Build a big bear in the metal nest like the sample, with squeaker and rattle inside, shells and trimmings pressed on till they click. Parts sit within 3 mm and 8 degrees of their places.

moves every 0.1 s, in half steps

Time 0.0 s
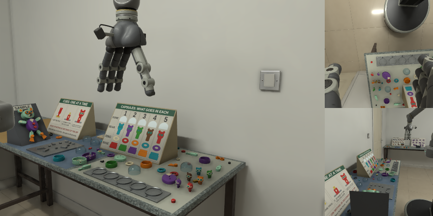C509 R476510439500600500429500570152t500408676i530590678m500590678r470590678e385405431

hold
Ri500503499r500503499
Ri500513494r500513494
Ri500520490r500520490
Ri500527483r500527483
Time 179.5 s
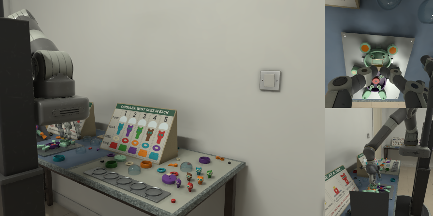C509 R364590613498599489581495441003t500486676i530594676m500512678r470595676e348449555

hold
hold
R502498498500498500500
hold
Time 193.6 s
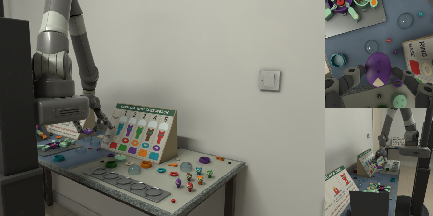C509 R406573579490598514579499561054t500460676i530611667m500537678r470611667e396413538

R439498502500442502500
R443498502500444502500
R445500503500444500500
R446500507500442500500
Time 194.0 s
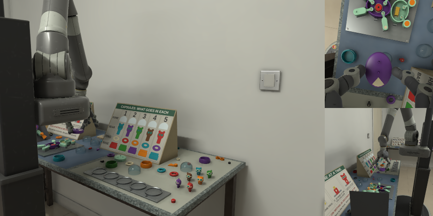C509 R392573579485599508545499589054t500460676i530611667m500537678r470611667e393413538

R447500513500442502500e474510512
R448500520500444502500e471512513
R445500527500444500500e475514516
R446500531500442500500
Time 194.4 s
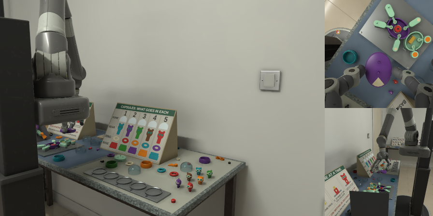C509 R380573584483598501501500600054t500460676i530611667m500537678r470611667e387416541

R445498535500442500500
R445500537500442500500
R443502537500442500500
R445508537500444502500
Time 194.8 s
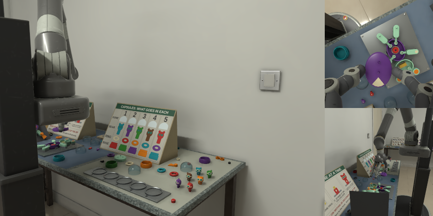C509 R367573591485599492456500590054t500460676i530611667m500537678r470611667e381420546

R445524537500444502500
R447540536502446500500
R459554528502460500500e468550543
R473558516502474500500
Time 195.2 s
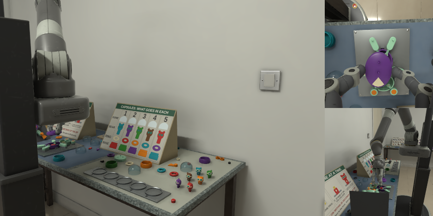C509 R356582599489598487425500566054t500460676i530611667m500537678r470611667e375431555

R488552508502486500500
R497540504
R500526500
R500514498
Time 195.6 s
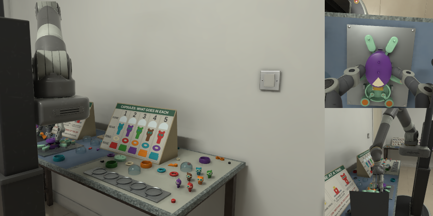C509 R355591600489598486421500561054t500460676i530611667m500537678r470611667e373437561

R500506498
R500500500500500500500
hold
R500500500
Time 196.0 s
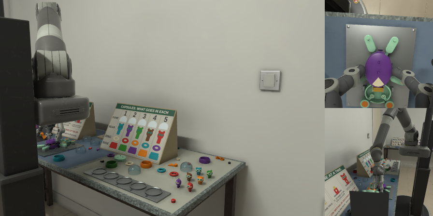C509 R355592600489599486421500561054t500460676i530611667m500537678r470611667e373438561

hold
R500502500
R500502502500498500500
R500504502
R498504502
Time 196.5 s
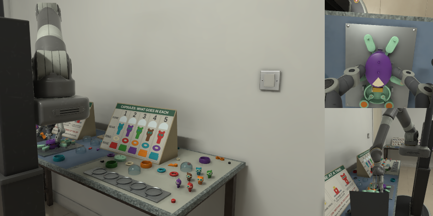C509 R355593600490598486420500561054t500460676i530611667m500537678r470611667e373439562

R498504502
R500504502
R500506500
R500506500
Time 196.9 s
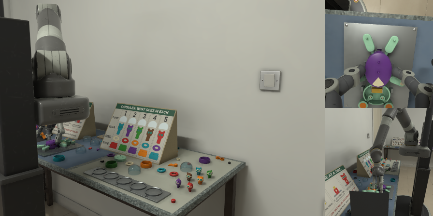C509 R354594601490599486420500561054t500460676i530611667m500537678r470611667e373440563

R500506500
R500504498
R500502498
hold
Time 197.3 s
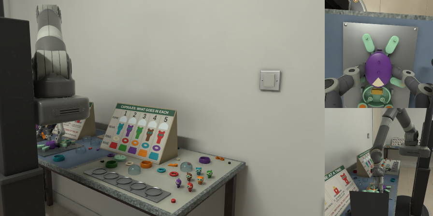C509 R354595600489599486420500561055t500460676i530611667m500538679r470611667e373440563

hold
Rt500501500m500497500
Rt500500501m500499500
Rt500498500m500502500
Rt500497500m500503500
Rt500496500m500504500
hold
Rt500498500i500505497m500503500r500504497
